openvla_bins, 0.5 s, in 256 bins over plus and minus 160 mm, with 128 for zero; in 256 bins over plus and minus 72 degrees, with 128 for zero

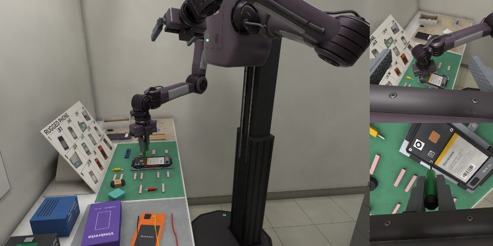R -178 113 1050, 0 94 34, 73 -23 64, 14. L -39 -263 748, -42 16 89, 90 -2 43, 110. Base. Camera 562, 0 -94 -34

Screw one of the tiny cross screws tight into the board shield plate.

125 128 127 128 218 160 0 128 128 128 128 128 128 255 128 128 128
